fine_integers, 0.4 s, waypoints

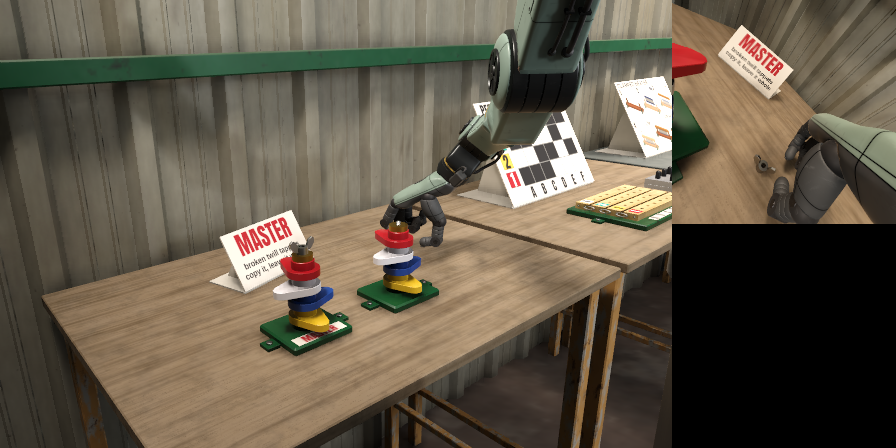R 660 -198 27, 2 1 -100, 83 55 2, 17, tips 22 31 128, 23 82 130, 8 52 89, -13 49 80. Base. Camera -238 414 427, 86 -42 -31, -44 -90 -3
65984,-19759,2676,14842,27561,227,1720,2176,3099,12835,2275,8212,13032,797,5248,8940,-1325,4855,7972,0,0,0

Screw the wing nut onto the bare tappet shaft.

64392,-17585,-192,14813,27585,231,1273,2227,3355,12786,2334,7936,12983,798,5276,8898,-1326,4847,7901,53,-1,-1
